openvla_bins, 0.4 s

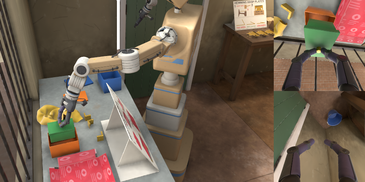R -4 -537 2041, -49 60 63, -36 52 -77, 26, tips 0 -22 146, 0 21 147. L -358 153 1188, -41 85 32, 53 51 -68, 9, tips 0 11 145, 0 -14 146. Base. Camera 1018, 5 -80 -59

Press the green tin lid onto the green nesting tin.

128 128 128 128 128 128 53 128 128 128 128 128 128 125 171 161 128 128 128 0 128 128 128 128 128 128 128 128 128
